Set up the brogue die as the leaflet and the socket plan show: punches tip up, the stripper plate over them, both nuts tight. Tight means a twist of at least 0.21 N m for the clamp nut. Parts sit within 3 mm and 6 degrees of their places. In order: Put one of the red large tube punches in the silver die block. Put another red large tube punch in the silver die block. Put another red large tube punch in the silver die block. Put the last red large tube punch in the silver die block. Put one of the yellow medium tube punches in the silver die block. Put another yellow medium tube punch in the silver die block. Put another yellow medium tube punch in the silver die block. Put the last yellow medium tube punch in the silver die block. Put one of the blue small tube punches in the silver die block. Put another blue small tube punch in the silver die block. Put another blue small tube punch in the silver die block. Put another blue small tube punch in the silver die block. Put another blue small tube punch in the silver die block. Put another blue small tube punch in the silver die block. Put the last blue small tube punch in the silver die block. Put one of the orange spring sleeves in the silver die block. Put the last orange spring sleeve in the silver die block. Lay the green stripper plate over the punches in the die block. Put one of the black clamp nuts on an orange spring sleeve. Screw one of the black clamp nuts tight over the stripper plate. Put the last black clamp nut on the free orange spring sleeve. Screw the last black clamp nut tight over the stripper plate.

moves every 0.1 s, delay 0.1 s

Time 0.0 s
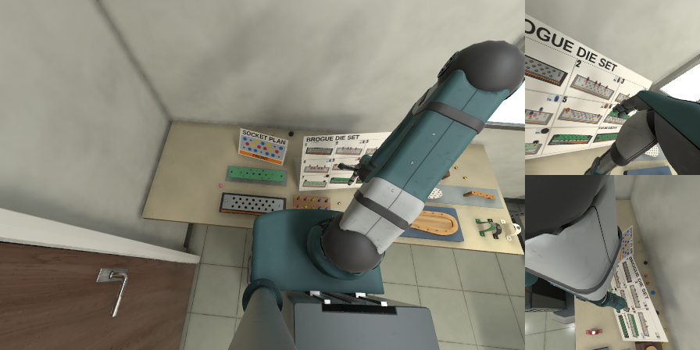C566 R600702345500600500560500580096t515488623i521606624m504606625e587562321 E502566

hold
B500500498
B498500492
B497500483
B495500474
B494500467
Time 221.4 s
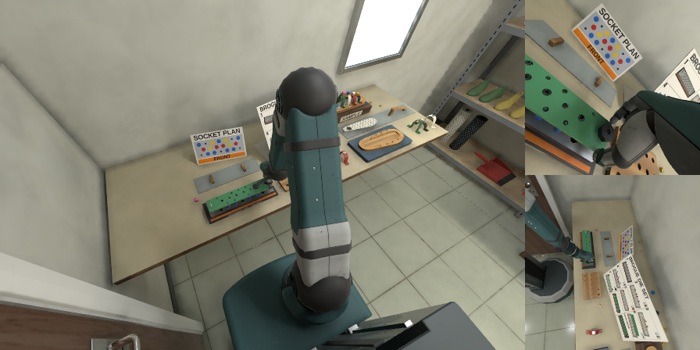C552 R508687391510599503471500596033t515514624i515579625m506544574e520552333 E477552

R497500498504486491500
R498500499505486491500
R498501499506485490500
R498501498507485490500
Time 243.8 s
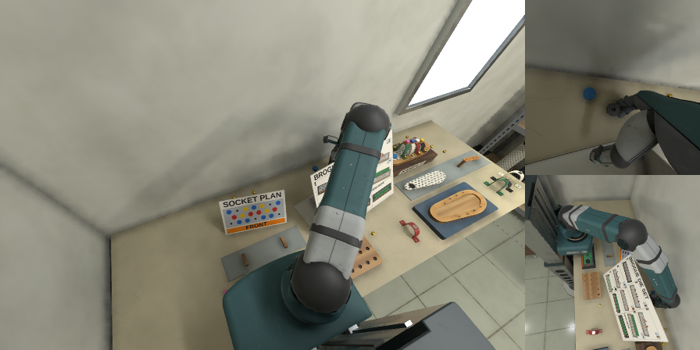C552 R581691407485582445522557579088t519512625i524623616m504606625e560579348 E477552

R473499483498506501500
R472499484499506501500i500504497
R470500485500506500500
R469500487500506500500t500501500
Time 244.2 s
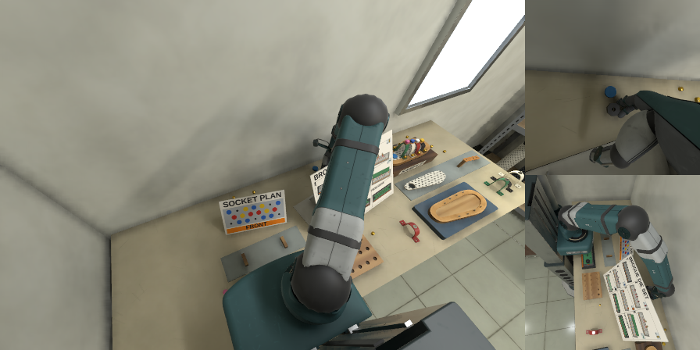C552 R570691400480581446529558576088t519512625i523623615m504606625e555571346 E477552

R469500489500506500500
R469500490500506500500
R469500491500506500500
R468500491500504500500i500504497
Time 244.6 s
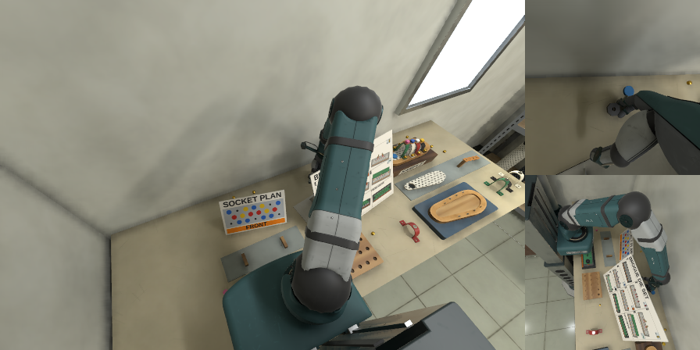C552 R556691396475582448535558574087t519513625i523623615m504606625e548566344 E477552

R469500492
R470500491
R470500492500500500500i501504497
R470500491t500499500
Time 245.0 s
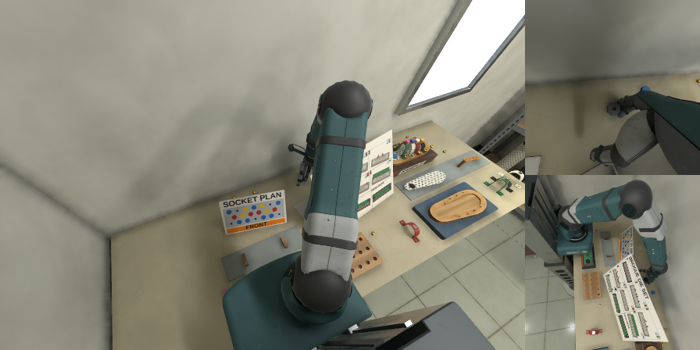C552 R544691393473582449536558573088t519513625i523624615m504606625e542563343 E477552

R470500491501500500500t500500499i501504497
R472500492t500501500i500504497
R475500493
R480500494
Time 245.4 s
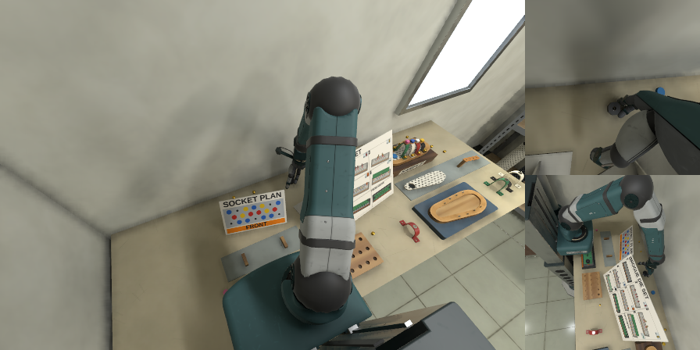C552 R532692390473582450536557574088t519513624i524625614m504606625e535560342 E477552

R486500496
R494497498
R501493501t500499500
R504484501
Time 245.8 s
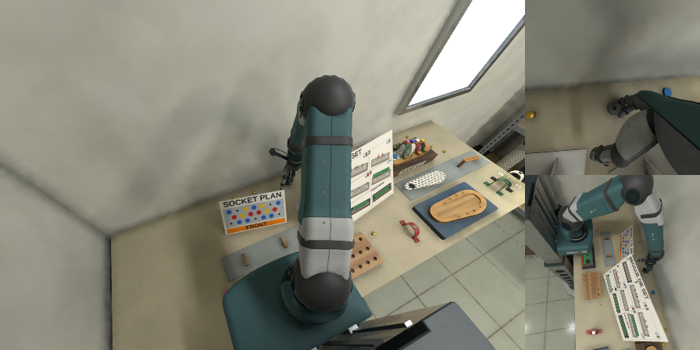C552 R527691388473582450536557574088t519513625i523626614m504606625e532559341 E477552

R504476501
R502473501t500499500
R501476500
R500486500
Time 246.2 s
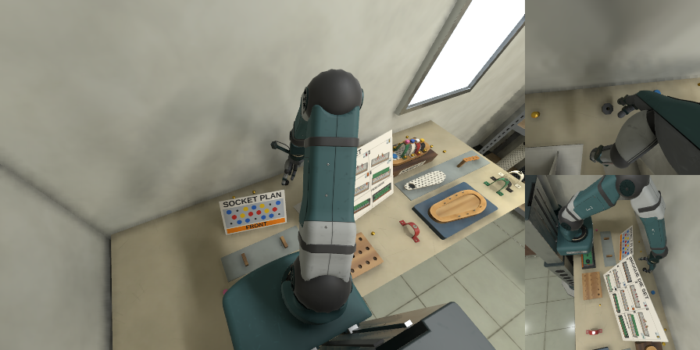C552 R528683389473582450536557574089t519512625i523626614m504606625e533554337 E477552

R500494500t500499500
hold
hold
hold
Rt500497501i499499501m500493500
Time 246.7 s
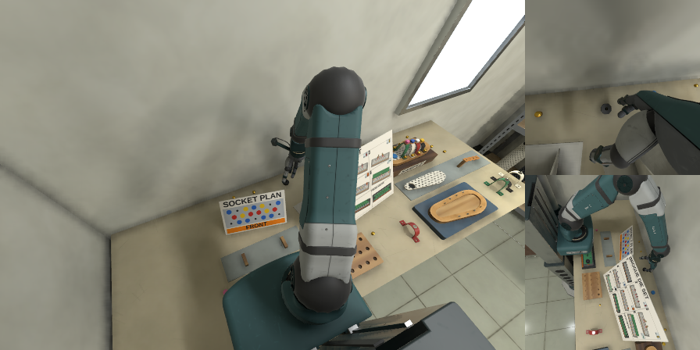C552 R528679389473582450536557574090t519512625i523626614m504606625e532552335 E477552

Rt499490501i496492505m500467494
Rt497483500i493485508m501445473
Rt497481498i494482509m502450457
Rt497486497i496487505m502473461
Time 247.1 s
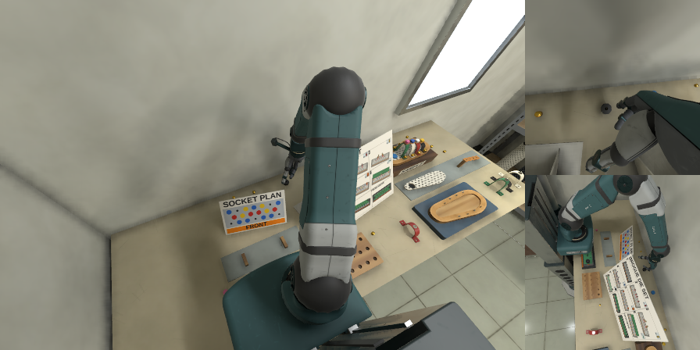C552 R528679389473582450536557574075t517498626i518615620m505560609e532552335 E477552

Rm501492478
Rm500498492
Rt500499500m500499495
hold
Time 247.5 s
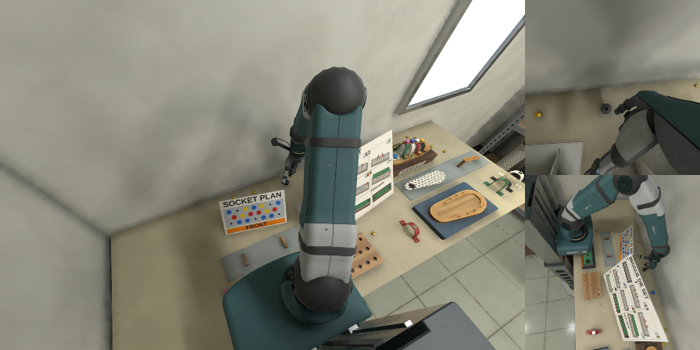C552 R528679389473582450536557574072t515488623i515605623m506544578e532552335 E477552

hold
Rm500500499
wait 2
R501503505503498500500t500505502i500495502
R501506510506495499500t500513501i500481502
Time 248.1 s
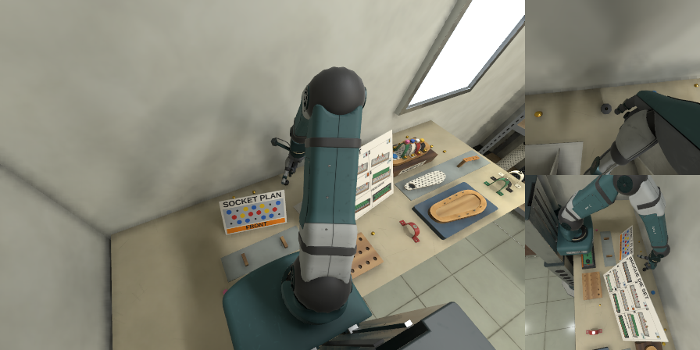C552 R528679389473582450536557574072t515488623i515605623m506544575e532552335 E477552

R501507510508493499500
R500505508509493499500t500511500
R500504506509493499500t500511500i500489500
R500503506509493498500t500513500i500488500
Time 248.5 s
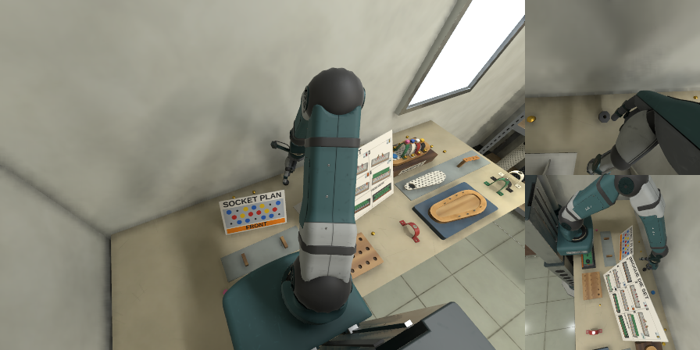C552 R529682392478587456530549582049t516501624i516587625m506544575e532553335 E477552

R500504506509493498500t500512500i500489500
R500504505509493498500t500511500i500495500
R501504505510493498500t500501500i500497500
R501504505510493498500t500507499i500490498m500500498
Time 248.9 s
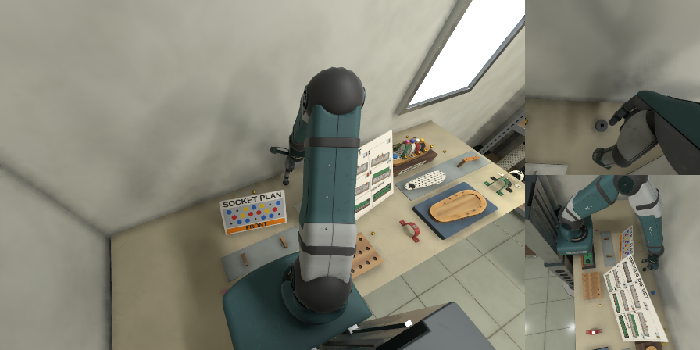C552 R529683395484592465523538590029t515516625i516575626m506543574e532552335 E477552

R500504505510493497500t500499500i500498500m500500499
R500505504510493497500t500509499i500493499m500500499
R500506504510493497500t500501500i500505501m500500501
R500507504509494497500
